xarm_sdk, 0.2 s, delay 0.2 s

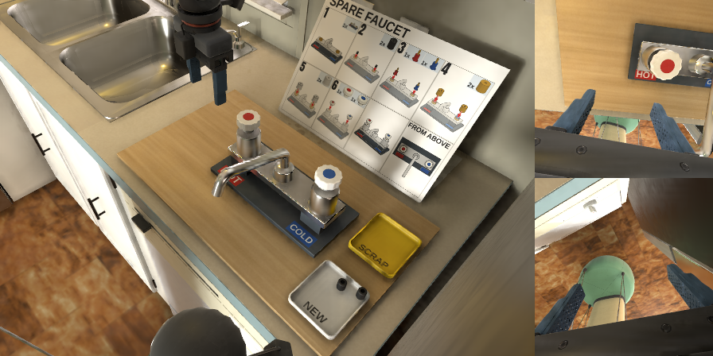R 467 -274 982, 0 0 -100, 0 -100 0, 110. L 689 170 1131, 0 0 -100, 11 -99 0, 74. Base. Camera 451 -397 1575, 37 54 -75, 85 -53 3
right.set_servo_cartesian([467.2, -274.1, 981.6, 179.9, 0.1, 0.0])
right.set_gripper_position(850)
left.set_servo_cartesian([689.2, 169.7, 1131.1, 179.8, 0.3, 6.4])
left.set_gripper_position(570)
base.move(0.0, 0.0, 0.0)

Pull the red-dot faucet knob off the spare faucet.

right.set_servo_cartesian([468.4, -276.6, 980.3, 179.9, 0.2, 0.0])
left.set_servo_cartesian([740.2, 119.7, 1107.6, 180.1, -0.1, 12.3])
left.set_gripper_position(513)
base.move(-0.1, 0.2, 0.1)
